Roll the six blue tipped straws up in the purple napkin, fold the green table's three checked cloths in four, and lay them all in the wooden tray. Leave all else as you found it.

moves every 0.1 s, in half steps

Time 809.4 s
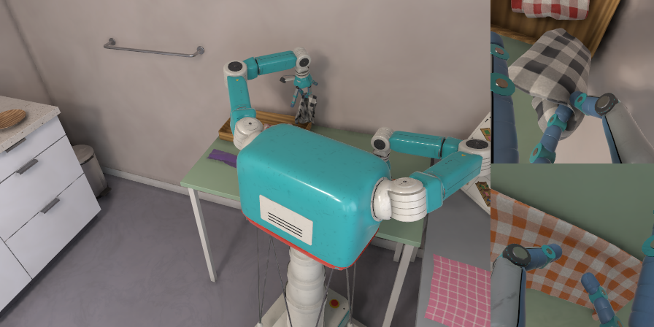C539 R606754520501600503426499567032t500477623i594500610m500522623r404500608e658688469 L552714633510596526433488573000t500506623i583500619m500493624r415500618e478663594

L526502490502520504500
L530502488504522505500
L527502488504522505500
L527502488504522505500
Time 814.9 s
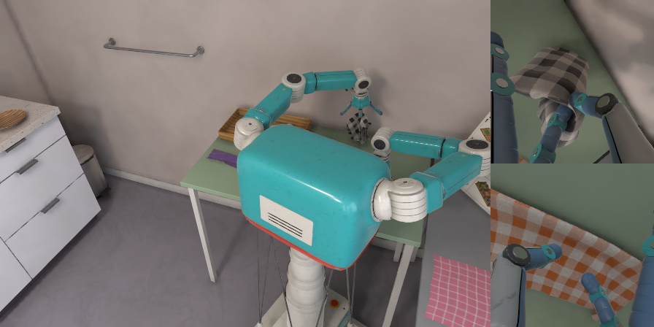C539 R606754520501600503426499567032t500477623i594500610m500522623r404500608e658688469 L613733611515595527525470592000t500506623i583500619m500494624r415500618e533676582

L506528489
L505530491502502501500
L501528488502504501500
L495526486
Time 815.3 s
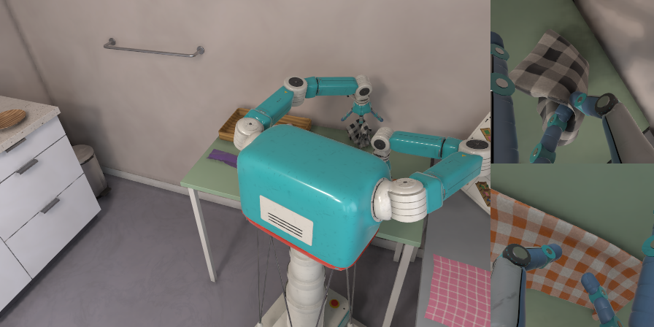C539 R606754520501600503426499567032t500477623i594500610m500522623r404500608e658688469 L614740609515595527528470591000t500506623i583500619m500494624r415500618e535680581

L488524486503502500500
L485522483503502500500
L483522482503504500500
L481522482
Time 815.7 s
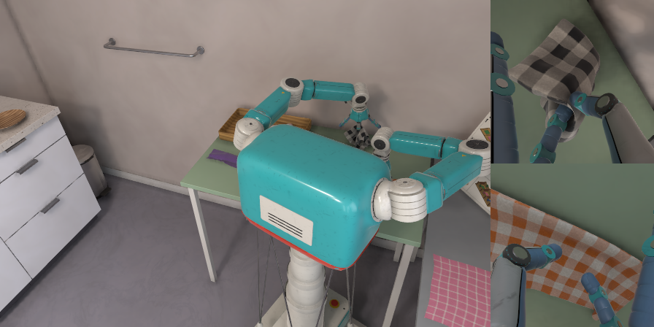C539 R606754520501600503426499567032t500477623i594500610m500522623r404500608e658688469 L611745606516595528529468590000t500506623i583500619m500494624r415500618e531681584

L482522481503504500500
L482520481
L479520481502502501500
L478520483502504501500
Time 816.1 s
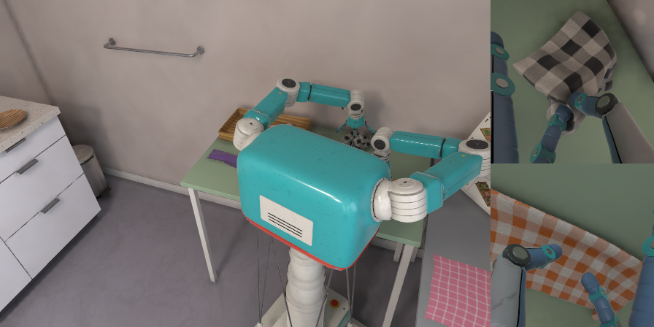C539 R606754520501600503426499567032t500477623i594500610m500522623r404500608e658688469 L607751602517594530531466589000t500506623i583500619m500494624r415500618e528683586

L475516483
L473514482503502500500
L473514482503502500500
L473514482e484496508
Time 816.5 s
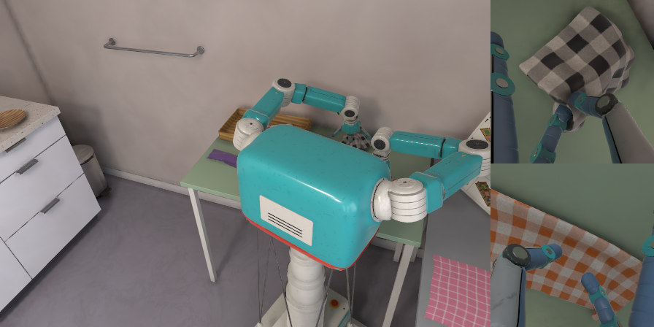C539 R606754520501600503426499567032t500477623i594500610m500522623r404500608e658688469 L601755598518593531533465588000t500506623i583500619m500494624r415500618e523683589

L472516484502504501500
L472514484503504500500
L472514484503502500500
L474512485502502501500
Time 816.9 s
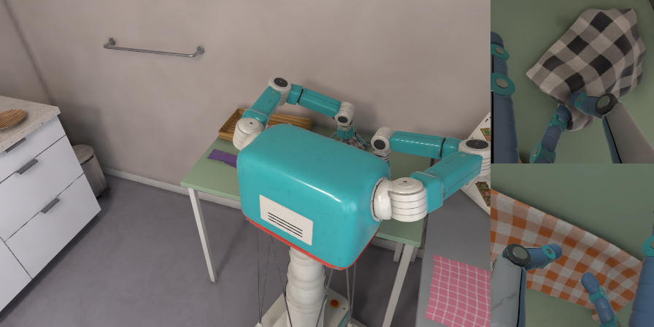C539 R606754520501600503426499567032t500477623i594500610m500522623r404500608e658688469 L595758595518593532535463586000t500506623i583500619m500494624r415500618e519683591

L471510485
L468508486500502500500
L467506487500504500500
L467506487
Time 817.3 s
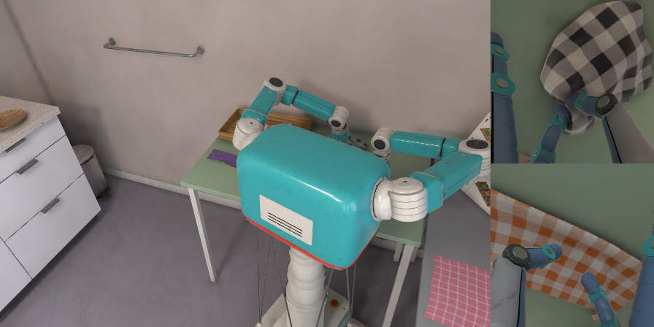C539 R606754520501600503426499567032t500477623i594500610m500522623r404500608e658688469 L589761593519593532537463585000t500506623i583500619m500494624r415500618e514683593

L467506487502502501500
L466504489
L467504490
L467504490500502500500
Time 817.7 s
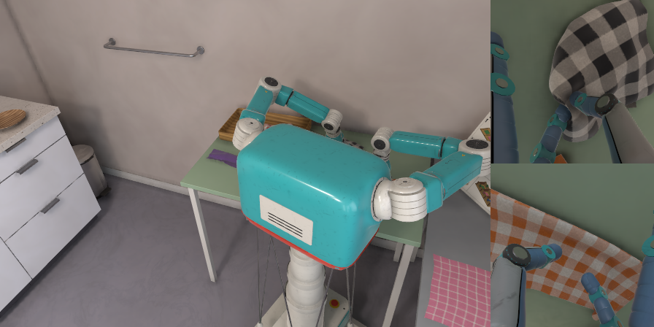C539 R606754520501600503426499567032t500477623i594500610m500522623r404500608e658688469 L581762591519593533538463585000t500506623i583500619m500494624r415500618e509683594

L466504489
L466504489499502502500
L465504490
L465502493499500502500
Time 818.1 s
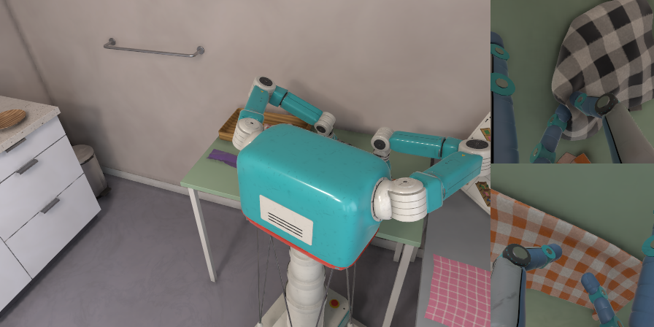C539 R606754520501600503426499567032t500477623i594500610m500522623r404500608e658688469 L574764589518593532539463584000t500506623i583500619m500494624r415500618e503683596

L465502493
L468502493499500502500
L469500494498500503500
L472500494
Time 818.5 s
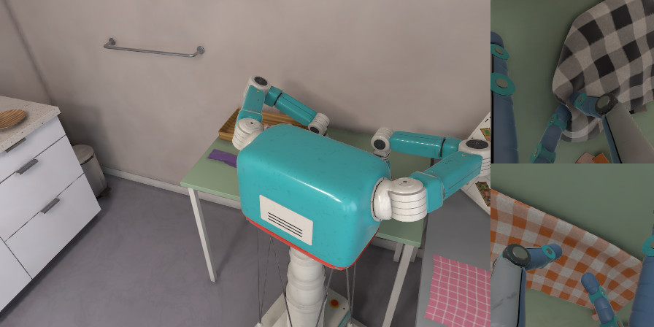C539 R606754520501600503426499567032t500477623i594500610m500522623r404500608e658688469 L567764588517594531539465585000t500506623i583500619m500494624r415500618e498683597

L476500494497500500500
L482500497
L491498498
hold
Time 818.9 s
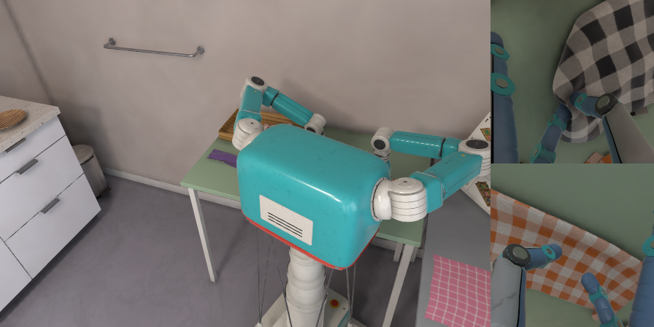C539 R606754520501600503426499567032t500477623i594500610m500522623r404500608e658688469 L564765587517594529539466585000t500506623i583500619m500494624r415500618e495683597

hold
L500498497500502500500
L500498497500504500500
L498498496502506501500
L498498496502508501500
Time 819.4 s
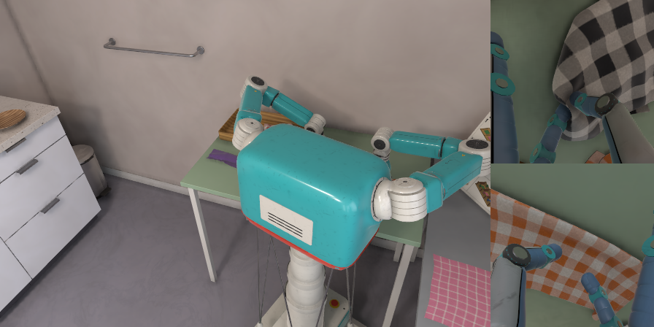C539 R606754520501600503426499567032t500477623i594500610m500522623r404500608e658688469 L564765587517594529541466585000t500506623i583500619m500494624r415500618e495683597

L498496496500510500500
L498496496500510500500
L498498496500510500500
L498498496502510501500
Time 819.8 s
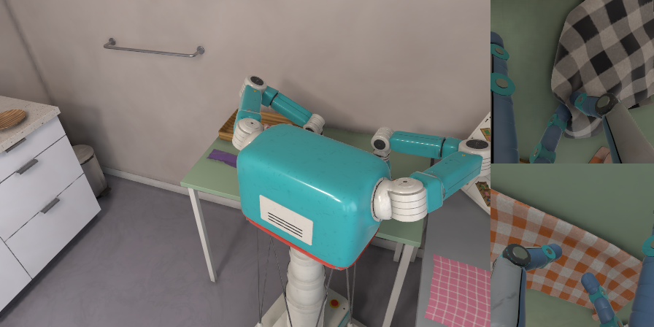C539 R606754520501600503426499567032t500477623i594500610m500522623r404500608e658688469 L564765586519594528548466581000t500506623i583500619m500494624r415500618e494682597

L498498496502510501500
L501498496500510500500
L498498496501510498500
L498498496502510501500
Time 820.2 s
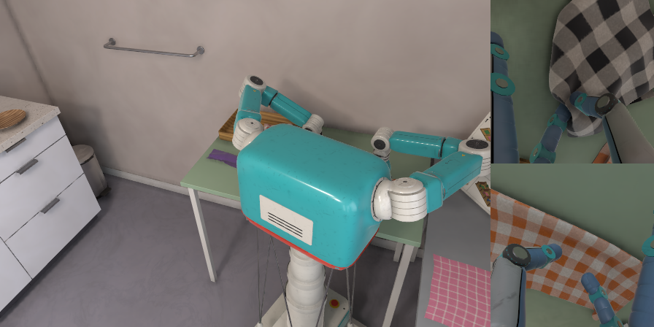C539 R606754520501600503426499567032t500477623i594500610m500522623r404500608e658688469 L564765586521594527554466577000t500506623i583500619m500494624r415500618e493682597

L499498494500510500500
L499498494500510500500
L496498495502510501500e500494500
L498496496502512501500
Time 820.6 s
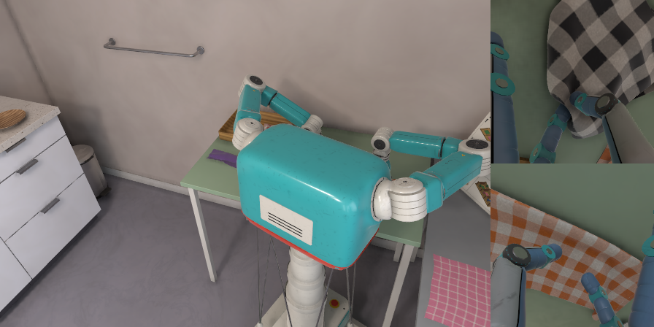C539 R606754520501600503426499567032t500477623i594500610m500522623r404500608e658688469 L564766585523594526561466572000t500506623i583500619m500494624r415500618e493681597

L498498496500512500500
L498498496500510500500
L498498496500508500500
L501498496500508500500
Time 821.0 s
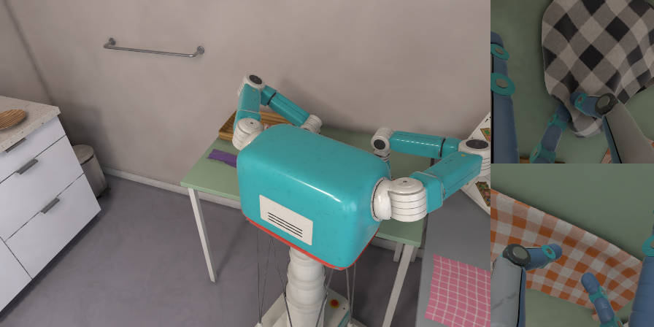C539 R606754520501600503426499567032t500477623i594500610m500522623r404500608e658688469 L564766584524594524566466567000t500506623i583500619m500494624r415500618e492681597

L500498497500508500500
L498498496
L497496498500502500500
hold
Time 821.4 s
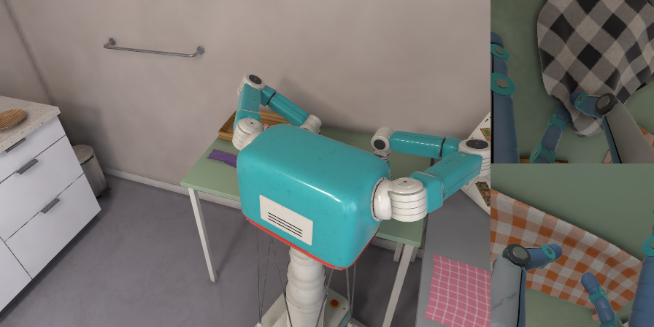C539 R606754520501600503426499567032t500477623i594500610m500522623r404500608e658688469 L564766584525594523569466564000t500506623i583500619m500494624r415500618e492680597

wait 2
Lt500480486i503500498m500529477
Lt500493493i507500495m500514488r496500497
Lt500509499i511500492m500493498r491500493
Lt500516500i509500493m500484500r491500493
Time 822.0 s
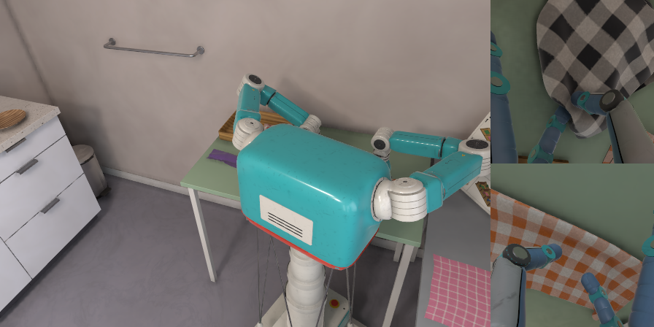C539 R606754520501600503426499567032t500477623i594500610m500522623r404500608e658688469 L564766584525594523569466564005t500510621i589500614m500492621r411500615e492680597

Lt500517501m500482501r492500494
Lt500510501i504500496m500487501r494500495
Lt500503501i504500496m500495501
hold
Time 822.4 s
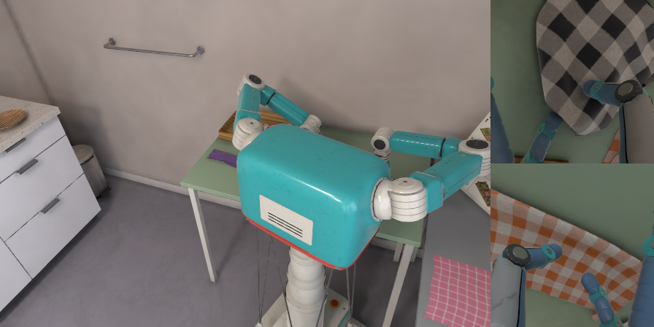C539 R606754520501600503426499567032t500477623i594500610m500522623r404500608e658688469 L564766584525594523569466564033t500523623i595500610m500477623r405500609e492680597

Lt500499500r499500499
hold
hold
Lr499500499
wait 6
L495496494
L489492489
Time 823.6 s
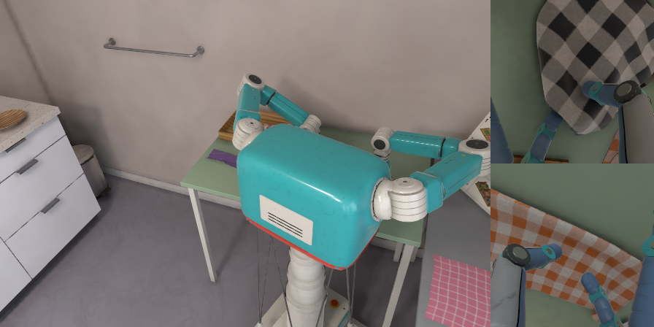C539 R606754520501600503426499567032t500477623i594500610m500522623r404500608e658688469 L563765583525594523569466564032t500522623i596500608m500477623r405500610e492680597

L482486484
L482480481
L485472483
L487464487
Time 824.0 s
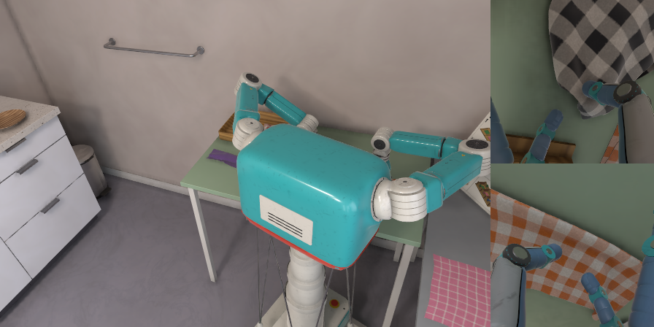C539 R606754520501600503426499567032t500477623i594500610m500522623r404500608e658688469 L560762580525594523569466564032t500522623i596500608m500477623r405500610e489678597

L490458490
L493458489500498500500
L498460493500496500500
L504466495500492497500
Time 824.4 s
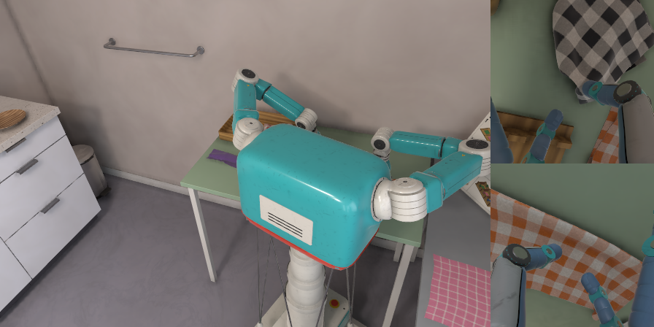C539 R606754520501600503426499567032t500477623i594500610m500522623r404500608e658688469 L558753578525594524568465565032t500522623i596500608m500477623r405500610e487673597

L510470497500488497500
L511472499500486497500
L512474497500484497500
L512474497500484497500
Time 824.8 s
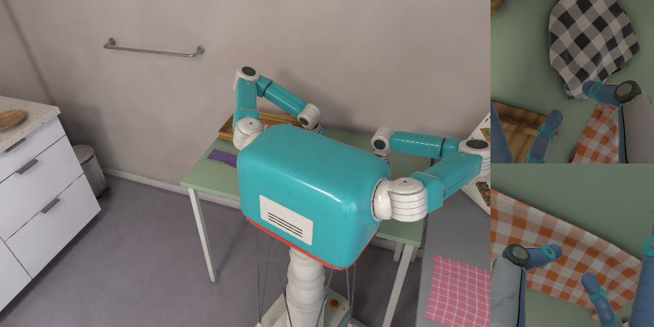C539 R606754520501600503426499567032t500477623i594500610m500522623r404500608e658688469 L561748578525593526561464571032t500522623i596500608m500477623r405500610e488670596

L512474497500486497500
L512472497500486497500
L512474497498486496500
L510478497500488497500
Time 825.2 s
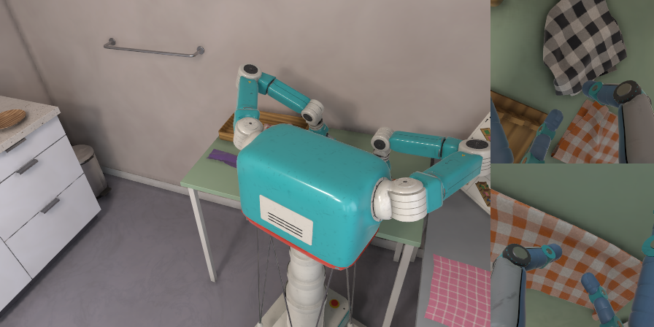C539 R606754520501600503426499567032t500477623i594500610m500522623r404500608e658688469 L564742577524593528550464578032t500522623i596500608m500477623r405500610e491668596

L507482498500492497500
L507486498500494497500
hold
hold
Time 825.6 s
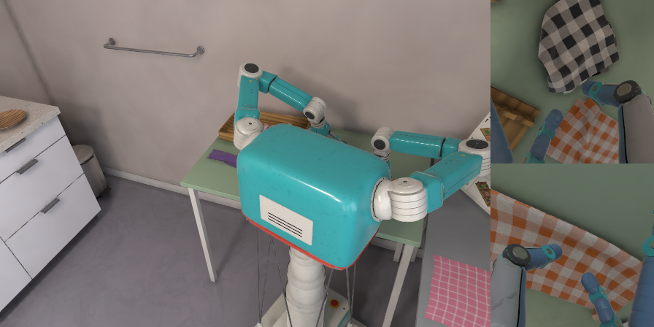C539 R606754520501600503426499567032t500477623i594500610m500522623r404500608e658688469 L565740577524593529546463581032t500522623i596500608m500477623r405500610e492667595

hold
L501498498500496500500
R498498499 L507498498497492500500e515492497
R498500499 L514498495497490500500
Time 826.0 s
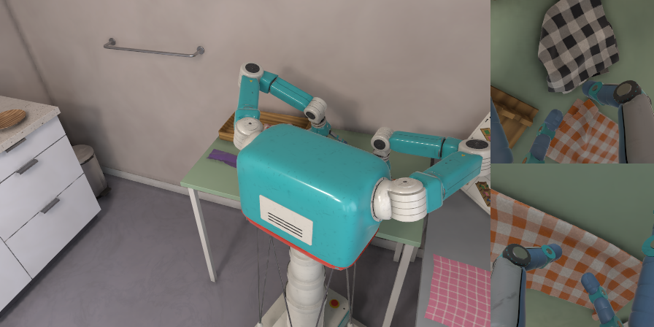C539 R606754520501600503426499567032t500477623i594500610m500522623r404500608e658688469 L566740577523593529543464582032t500522623i596500608m500477623r405500610e494667595

L516498492496488499500
R498500499 L519498492494484498500
R497502500 L521498493493482499500
R499502502 L522498494494482501500
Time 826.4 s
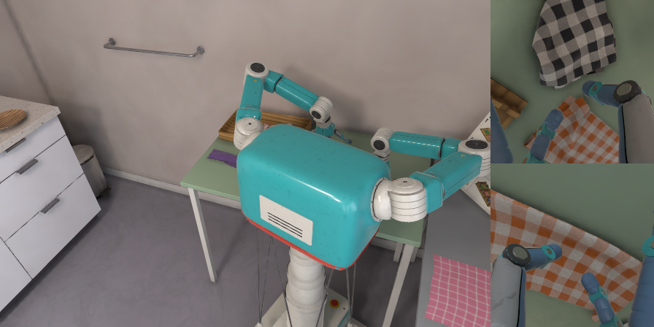C539 R606754520501600503426499567032t500477623i594500610m500522623r404500608e657689470 L570740576520594527533467588032t500522623i596500608m500477623r405500610e499667595

L523500493494484501500
R498500499 L522500492493484499500
R498502499 L521498493494482498500
R497502500 L522498494494482498500
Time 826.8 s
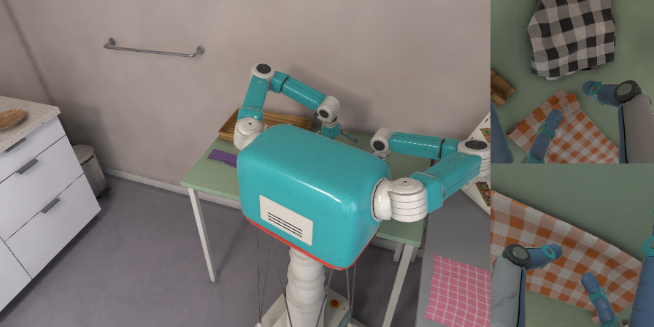C539 R606755521501600503426499567032t500477623i594500610m500522623r404500608e657689470 L575741574517595525521471593032t500522623i596500608m500477623r405500610e505668594

L523498493493482499500
R498500499 L522500492494482501500
R498502499 L521500493496482499500
L523498493494482498500
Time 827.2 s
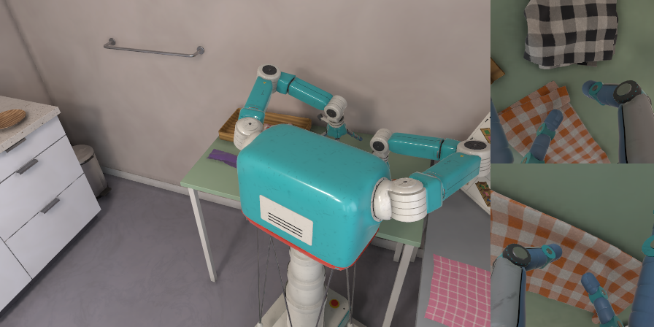C539 R606756521501600503426499567032t500477623i594500610m500522623r404500608e657690470 L580741573514596523510475596032t500522623i596500608m500477623r405500610e511670593

R499500502 L523498493493484499500
R499500502 L521498493493484499500
R498502499 L521498493493482499500
L522498494494482501500
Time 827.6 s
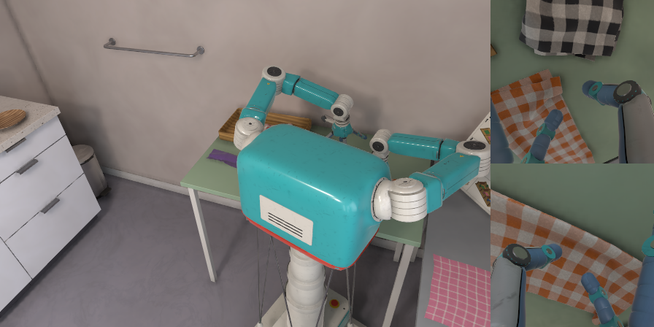C539 R606756521501600503426499567032t500477623i594500610m500522623r404500608e657690470 L585741572512597520497481598032t500522623i596500608m500477623r405500610e515671591

R498500499499498502500 L523500493496482499500
R497500500 L522498492494482498500
R497500500500500500500 L522498492493482499500
R497500500 L522498494493482499500
